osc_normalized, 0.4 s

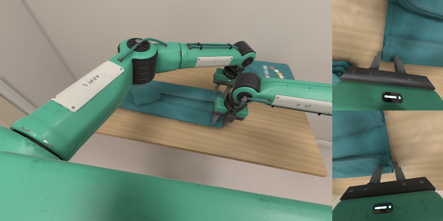R 473 -157 17, 1 9 -100, -7 -99 -9, 36. L 630 -164 18, -1 8 -100, 7 99 8, 36. Base. Camera 126 9 562, 56 9 -82, 15 -99 0

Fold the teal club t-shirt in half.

[0.006, 0.000, -0.014, 0.000, 0.000, 0.000, 0.34, 0.002, 0.001, -0.019, 0.000, 0.000, 0.000, 0.34, 0.000, 0.000, 0.000]
